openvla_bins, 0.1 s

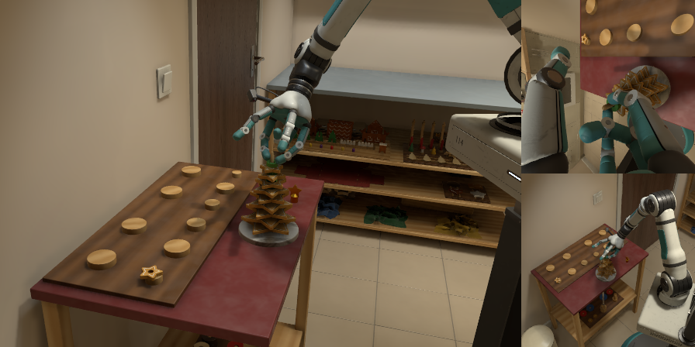R 27 -41 1083, -37 90 -23, 80 44 40, 70, tips 0 -93 146, 13 -5 146, -12 -17 93, -10 12 148, -86 -28 147. Base. Camera 566, 4 -92 -38

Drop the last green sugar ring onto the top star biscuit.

128 128 128 128 128 128 89 128 128 128 128 128 128 128 128 128 128 128 128 128 128 128 128 128 128
